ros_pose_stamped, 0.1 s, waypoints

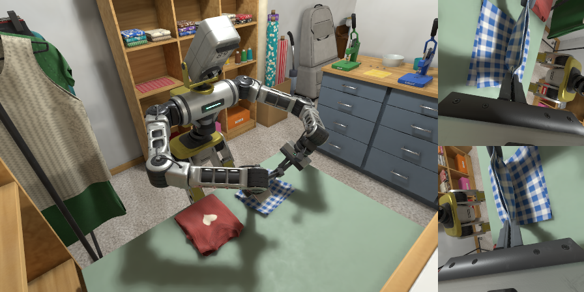R 434 -74 871, -46 37 -81, 88 6 -47, 3. L 419 81 866, -40 -44 -81, -88 -7 47, 4. Base. Camera 896 -527 1523, -68 47 -57, 60 79 -7
right_pose: {position: {x: 0.4337, y: -0.0743, z: 0.8710}, orientation: {x: -0.683, y: -0.660, z: 0.038, w: 0.310}}
right_gripper: {position: 0.0027}
left_pose: {position: {x: 0.4190, y: 0.0812, z: 0.8657}, orientation: {x: 0.730, y: -0.608, z: -0.014, w: 0.311}}
left_gripper: {position: 0.0038}
base: {forward: 0.0000, left: 0.0000, turn_left: 0.000}

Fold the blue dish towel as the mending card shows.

right_pose: {position: {x: 0.4458, y: -0.0734, z: 0.8528}, orientation: {x: -0.679, y: -0.654, z: 0.061, w: 0.328}}
right_gripper: {position: 0.0000}
left_pose: {position: {x: 0.4324, y: 0.0832, z: 0.8528}, orientation: {x: 0.730, y: -0.595, z: -0.033, w: 0.334}}
left_gripper: {position: 0.0027}
base: {forward: 0.0002, left: 0.0000, turn_left: 0.000}
